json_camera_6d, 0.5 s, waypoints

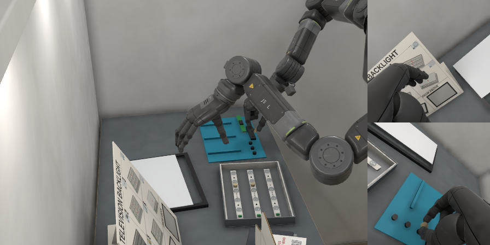R 235 17 2011, 1 89 46, -100 4 -5, 1, tips 16 36 124, 16 58 125, 6 44 65, -10 42 57, -22 41 52. L 50 50 1582, 5 89 46, 99 -9 5, 96, tips 15 12 123, 21 -106 124, 4 -106 125, -13 -107 122, -28 -104 102. Base. Camera 1827, -5 -89 -46
{"right": {"position": [0.235, 0.017, 2.011], "rotation": [0.065, 0.456, -0.887, -0.998, 0.038, -0.054], "gripper": 0.001, "thumb": [0.016, 0.036, 0.124], "index": [0.016, 0.058, 0.125], "middle": [0.006, 0.044, 0.065], "ring": [-0.010, 0.042, 0.057], "little": [-0.022, 0.041, 0.052]}, "left": {"position": [0.050, 0.050, 1.582], "rotation": [-0.087, -0.452, 0.888, 0.995, -0.086, 0.054], "gripper": 0.096, "thumb": [0.015, 0.012, 0.123], "index": [0.021, -0.106, 0.124], "middle": [0.004, -0.106, 0.125], "ring": [-0.013, -0.107, 0.122], "little": [-0.028, -0.104, 0.102]}, "base": [0.000, 0.000, 0.000]}

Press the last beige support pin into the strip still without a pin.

{"right": {"position": [0.248, 0.111, 1.838], "rotation": [0.024, 0.463, -0.886, -1.000, 0.018, -0.017], "gripper": 0.001, "thumb": [0.016, 0.043, 0.122], "index": [0.017, 0.052, 0.123], "middle": [0.006, 0.044, 0.064], "ring": [-0.010, 0.043, 0.056], "little": [-0.021, 0.041, 0.052]}, "left": {"position": [0.049, 0.050, 1.582], "rotation": [-0.087, -0.453, 0.887, 0.995, -0.086, 0.054], "gripper": 0.096, "thumb": [0.015, 0.012, 0.123], "index": [0.021, -0.106, 0.124], "middle": [0.004, -0.106, 0.125], "ring": [-0.013, -0.107, 0.122], "little": [-0.028, -0.104, 0.102]}, "base": [0.000, 0.000, 0.000]}
